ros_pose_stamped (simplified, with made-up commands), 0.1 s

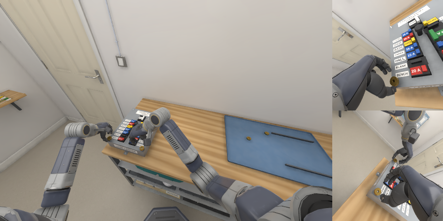R 441 121 138, 0 0 -100, 23 97 0, 35, tips 15 22 124, 24 72 125, 6 72 125, -10 40 66, -22 39 60. L 533 337 85, 0 0 -100, -100 0 0, 42, tips 15 -14 125, 24 -71 125, 6 -72 125, -10 -40 66, -21 -39 59. Base. Head -3 43. Camera 116 -2 672, 73 -4 -68, -5 -100 0
right_pose: {position: {x: 0.4405, y: 0.1205, z: 0.1385}, orientation: {x: -0.115, y: -0.993, z: -0.002, w: 0.000}}
right_gripper: {position: 0.0349}
right_thumb: {thumb_x: 0.0151, thumb_y: 0.0221, thumb_z: 0.1245}
right_index: {index_x: 0.0237, index_y: 0.0721, index_z: 0.1250}
right_middle: {middle_x: 0.0062, middle_y: 0.0719, middle_z: 0.1253}
right_ring: {ring_x: -0.0100, ring_y: 0.0403, ring_z: 0.0660}
right_little: {little_x: -0.0215, little_y: 0.0388, little_z: 0.0597}
left_pose: {position: {x: 0.5326, y: 0.3374, z: 0.0846}, orientation: {x: -0.706, y: 0.708, z: 0.001, w: 0.000}}
left_gripper: {position: 0.0420}
left_thumb: {thumb_x: 0.0151, thumb_y: -0.0145, thumb_z: 0.1249}
left_index: {index_x: 0.0238, index_y: -0.0713, index_z: 0.1255}
left_middle: {middle_x: 0.0063, middle_y: -0.0716, middle_z: 0.1254}
left_ring: {ring_x: -0.0096, ring_y: -0.0400, ring_z: 0.0661}
left_little: {little_x: -0.0211, little_y: -0.0388, little_z: 0.0593}
base: {forward: 0.0000, left: 0.0000, turn_left: 0.000}
head: {pan: -0.051, tilt: 0.749}

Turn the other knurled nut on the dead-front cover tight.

right_pose: {position: {x: 0.4409, y: 0.1204, z: 0.1384}, orientation: {x: -0.116, y: -0.993, z: -0.002, w: 0.000}}
right_gripper: {position: 0.0348}
right_thumb: {thumb_x: 0.0152, thumb_y: 0.0215, thumb_z: 0.1248}
right_index: {index_x: 0.0237, index_y: 0.0717, index_z: 0.1255}
right_middle: {middle_x: 0.0062, middle_y: 0.0725, middle_z: 0.1254}
right_ring: {ring_x: -0.0100, ring_y: 0.0403, ring_z: 0.0661}
right_little: {little_x: -0.0213, little_y: 0.0389, little_z: 0.0598}
left_pose: {position: {x: 0.5436, y: 0.3400, z: 0.0847}, orientation: {x: -0.705, y: 0.709, z: 0.001, w: 0.001}}
left_gripper: {position: 0.0379}
left_thumb: {thumb_x: 0.0117, thumb_y: -0.0192, thumb_z: 0.1244}
left_middle: {middle_x: 0.0063, middle_y: -0.0723, middle_z: 0.1254}
left_ring: {ring_x: -0.0096, ring_y: -0.0400, ring_z: 0.0662}
left_little: {little_x: -0.0215, little_y: -0.0395, little_z: 0.0585}
base: {forward: 0.0002, left: 0.0000, turn_left: 0.000}
